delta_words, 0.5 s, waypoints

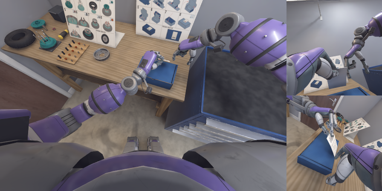R 212 407 396, 3 100 -1, -90 4 43, 45, tips 15 6 124, 15 87 126, 6 44 74, -10 41 66. L 94 371 371, 68 47 56, -9 81 -57, 0, tips 16 -39 124, 17 -51 126, 6 -44 67, -10 -42 60. Base. Head 0 66. Camera 538, 0 91 41, 100 0 0

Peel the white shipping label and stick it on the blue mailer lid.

R right 0 close 1t500500500i500500500m500500500r500500500 L left 8 down 56 near 20 tipaway 0t502496499i500505498m500500500r500500500 B500500500
